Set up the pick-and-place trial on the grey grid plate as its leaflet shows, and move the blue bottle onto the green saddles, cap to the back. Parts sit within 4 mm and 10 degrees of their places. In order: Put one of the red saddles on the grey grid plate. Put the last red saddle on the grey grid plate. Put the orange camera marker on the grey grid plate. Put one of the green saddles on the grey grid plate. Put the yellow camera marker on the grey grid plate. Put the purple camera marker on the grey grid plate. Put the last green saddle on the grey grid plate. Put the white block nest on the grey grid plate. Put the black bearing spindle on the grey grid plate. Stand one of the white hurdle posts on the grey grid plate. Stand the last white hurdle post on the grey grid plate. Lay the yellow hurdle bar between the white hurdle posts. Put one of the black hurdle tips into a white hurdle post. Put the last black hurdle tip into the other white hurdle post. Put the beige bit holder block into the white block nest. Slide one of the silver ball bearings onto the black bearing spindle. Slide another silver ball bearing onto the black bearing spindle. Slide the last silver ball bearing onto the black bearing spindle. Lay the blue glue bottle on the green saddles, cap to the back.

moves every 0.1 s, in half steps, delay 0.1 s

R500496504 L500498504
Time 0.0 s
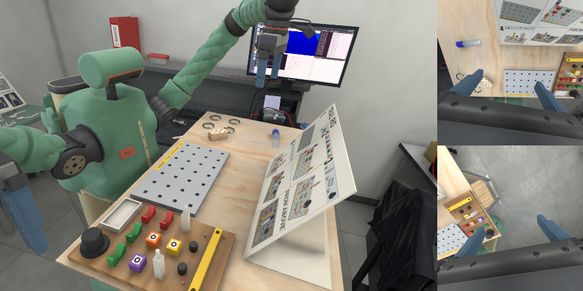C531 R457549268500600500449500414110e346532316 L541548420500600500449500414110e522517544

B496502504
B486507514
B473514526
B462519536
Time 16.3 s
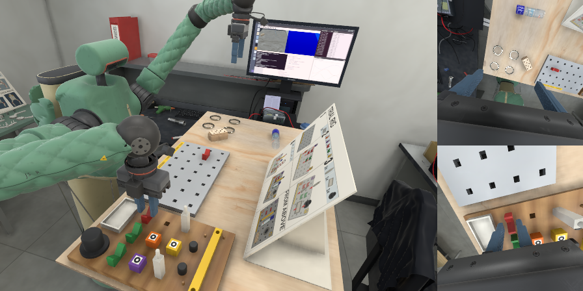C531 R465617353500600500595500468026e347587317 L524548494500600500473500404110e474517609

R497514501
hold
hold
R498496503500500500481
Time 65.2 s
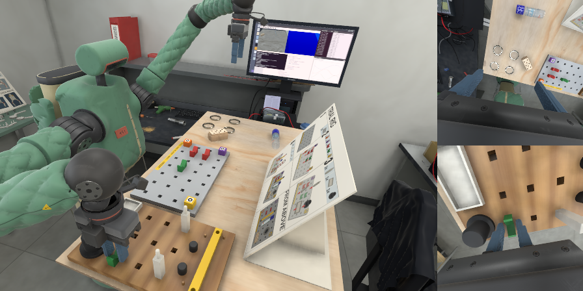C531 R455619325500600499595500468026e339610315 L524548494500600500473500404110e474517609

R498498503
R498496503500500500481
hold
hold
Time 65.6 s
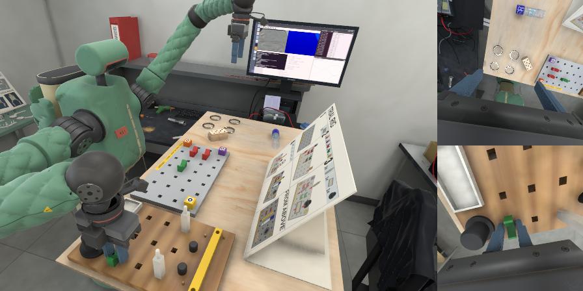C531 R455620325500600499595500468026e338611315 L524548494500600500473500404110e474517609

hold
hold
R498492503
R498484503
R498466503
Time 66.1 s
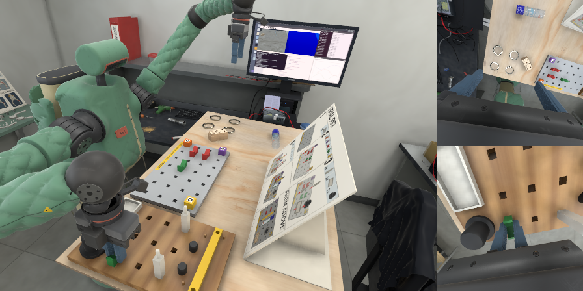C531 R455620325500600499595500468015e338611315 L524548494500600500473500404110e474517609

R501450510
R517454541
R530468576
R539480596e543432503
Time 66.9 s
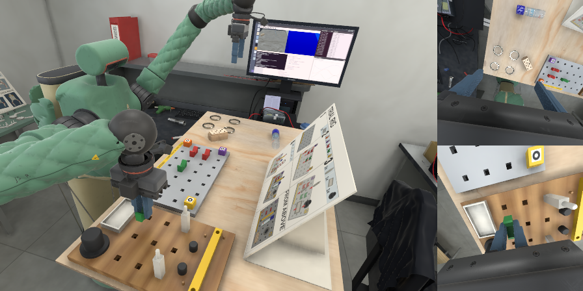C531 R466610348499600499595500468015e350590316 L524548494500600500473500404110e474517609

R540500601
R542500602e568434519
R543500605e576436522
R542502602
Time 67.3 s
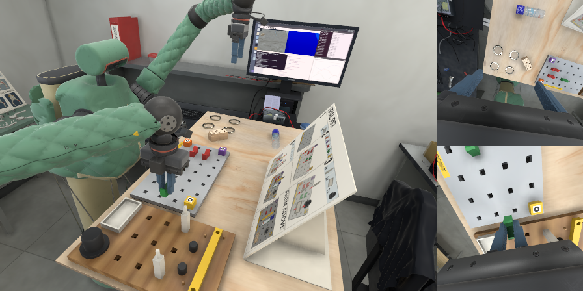C531 R476611370500600499595500468015e362574320 L524548494500600500473500404110e474517609

R543500600
R541502599
R539504596e582450535
R531510579
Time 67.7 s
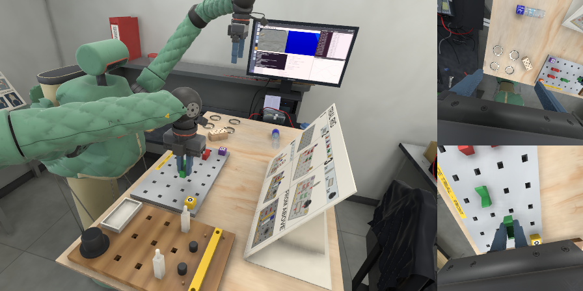C531 R485612392499600499595500468015e378559327 L524548494500600500473500404110e474517609

R523514557
R511516531
R501514510
R497508501
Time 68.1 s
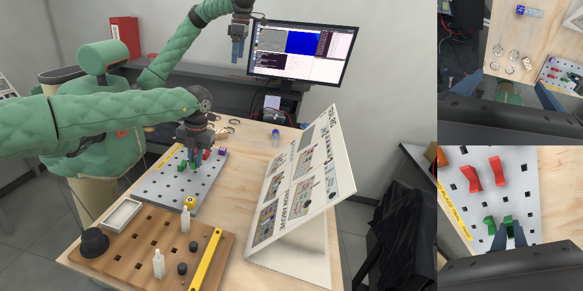C531 R491615404500600499595500468015e388553331 L524548494500600500473500404110e474517608

R499504502
hold
hold
hold
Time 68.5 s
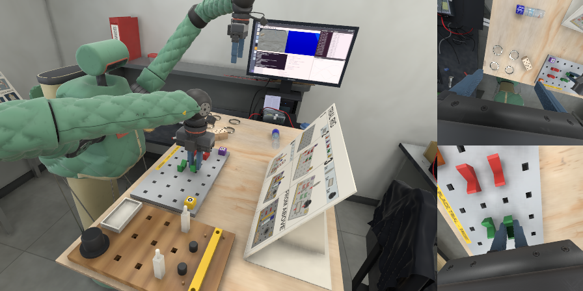C531 R490617404500600499595500468015e388554331 L524548494500600500473500404110e474517608

hold
hold
hold
R497498501
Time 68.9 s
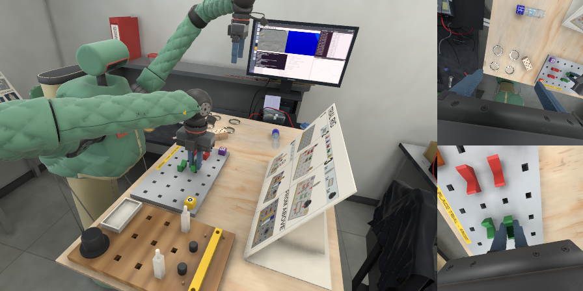C531 R490617404500600499595500468015e388554331 L524548494500600500473500404110e474517608

hold
hold
R498496503
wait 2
R499500502
R501504503503500499500
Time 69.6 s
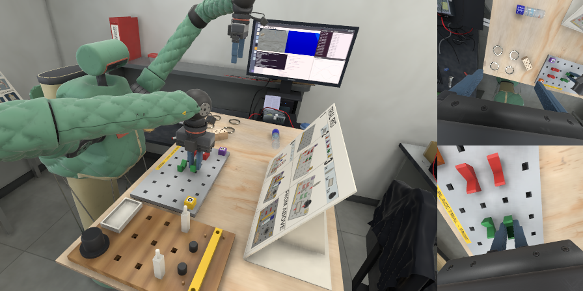C531 R490617404500600499595500468015e388554331 L524548494500600500473500404110e474517608

R501506503
R498510503
R498512503
R498510503
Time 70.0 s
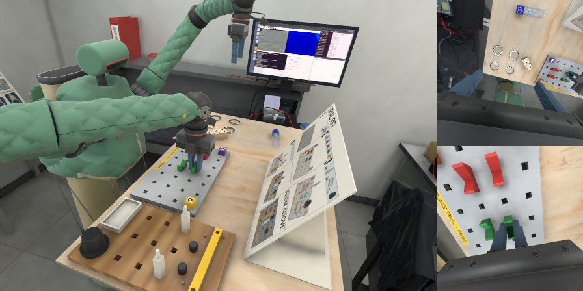C531 R491619404500600501595500468015e388555330 L524548494500600500473500404110e474517608

R498504503
hold
hold
R499498502
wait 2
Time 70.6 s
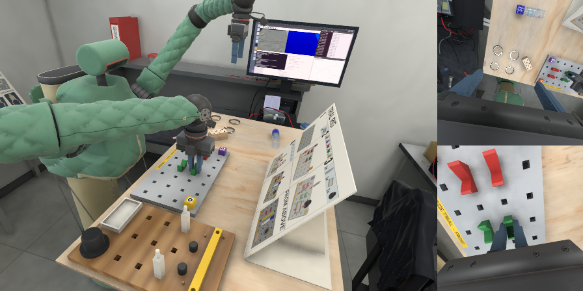C531 R491621404500600501595500468015e388555330 L524548494500600500473500404110e474517608

R498498503
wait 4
R499498502500500500511
hold
hold
R498496503
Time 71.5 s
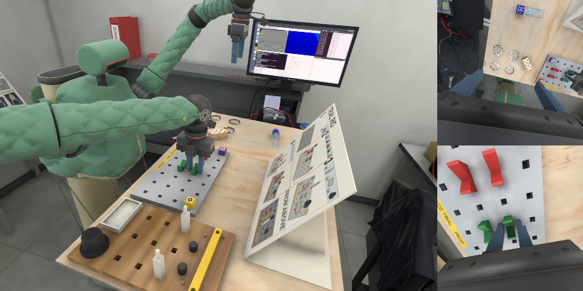C531 R491621403500600501595500468026e388555330 L524548494500600500473500404110e474517608

R498494503
R498492503
R497482505
R498458503
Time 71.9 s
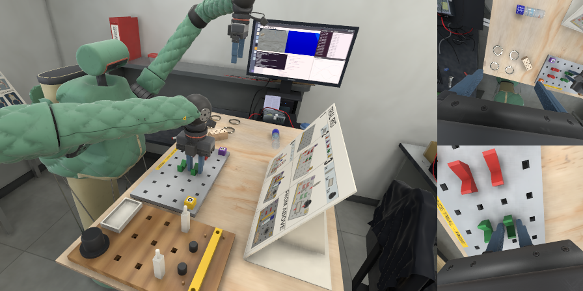C531 R491619404500600501595500468026e388555330 L524548494500600500473500404110e474517608

R493440496
R468446468
R443464440500500500537e437540469
R429482422e424564459
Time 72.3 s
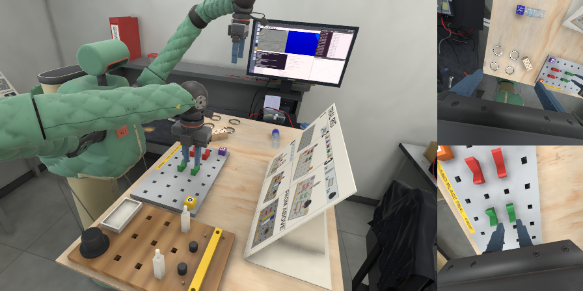C531 R486610399500600501595500468026e382554330 L524548494500600500473500404110e474517608

R426494415e421572460
R427502416e424578464
R427504416e423586468
R425504417e425594472
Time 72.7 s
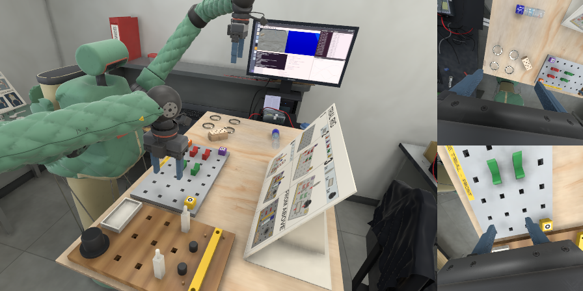C531 R469610378501600501595500468063e358575319 L524548494500600500473500404110e474517608

R426502418e431596478
R425506417e434602482
R428512419e442604487
R443518436
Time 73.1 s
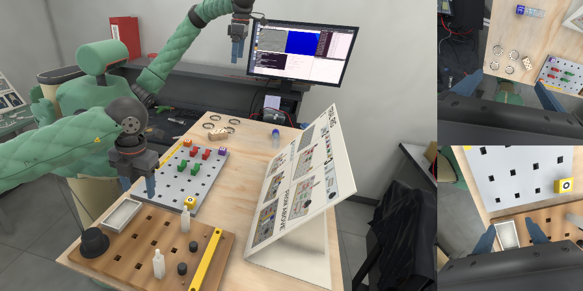C531 R455611362501600501595500468063e346593316 L524548494500600500473500404110e474517609

R459524456
R480518480
R492512497
hold
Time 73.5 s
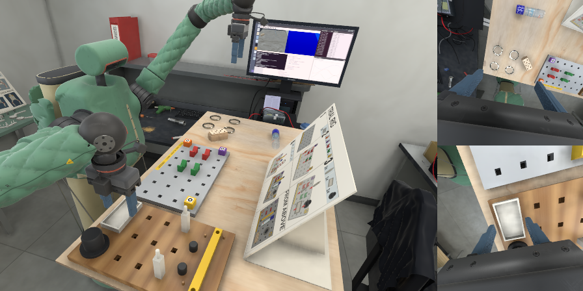C531 R448616353500600501595500468063e338608315 L524548494500600500473500404110e474517609

hold
hold
R497498501
R498506499498500499500
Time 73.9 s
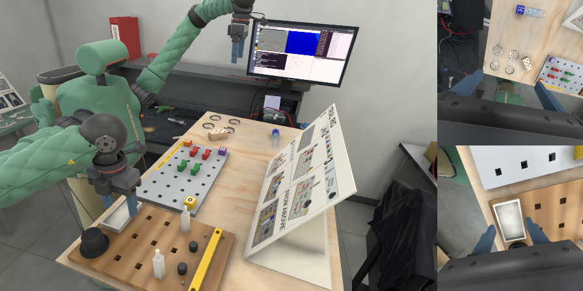C531 R448616354500600501595500468063e338609315 L524548494500600500473500404110e474517609

R500514500
R501518503
R498516503
R498508503
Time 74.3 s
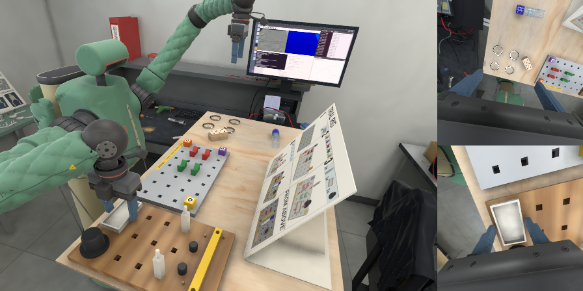C531 R448620353500600500595500468063e338611315 L524548494500600500473500404110e474517609

hold
hold
R498496503499502502478
hold
R499496502500500500500
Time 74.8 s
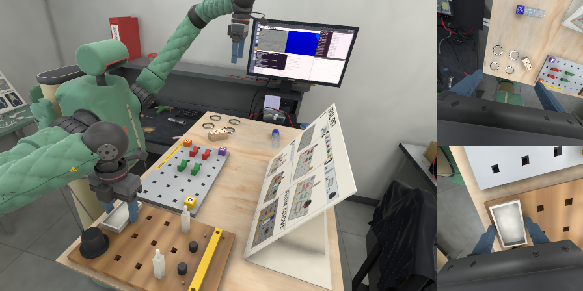C531 R448621353500600500595500467063e338611315 L524548494500600500473500404110e474517609

hold
hold
R498494503
R498486503
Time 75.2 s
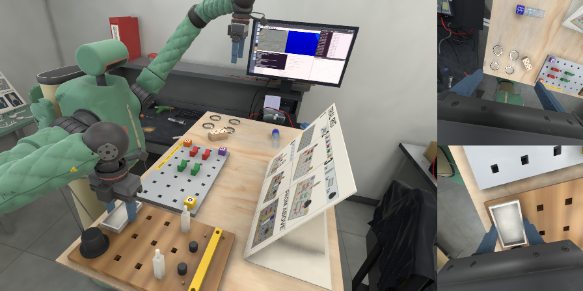C531 R448621353500600500594500467052e338611315 L524548494500600500473500404110e474517609

R498466503
R499450509
R510452540
R522466573
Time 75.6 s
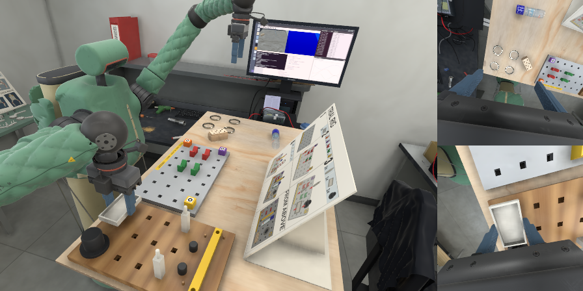C531 R449613356500600500594500467052e340604315 L524548494500600500473500404110e474517609

R530484595e546416506
R531496600
R531504600
R528508594501500498500
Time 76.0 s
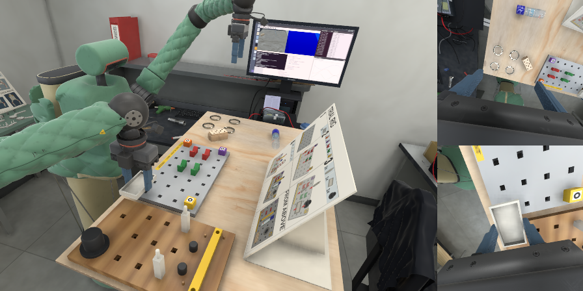C531 R455611374499600499594500467052e347590316 L524548494500600500473500404110e474517609

R523514576
R514516553e538468507
R505518529
R501514510
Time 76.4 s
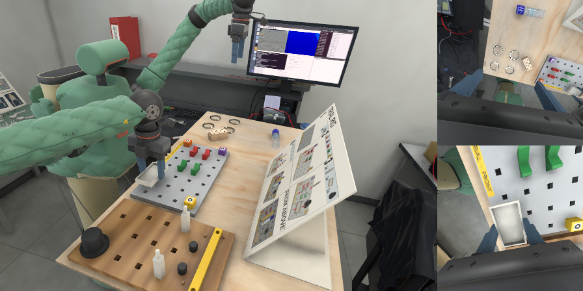C531 R460615388500600499594500467052e356577319 L524548494500600500473500404110e474517608

R499508502
R499504502
hold
hold
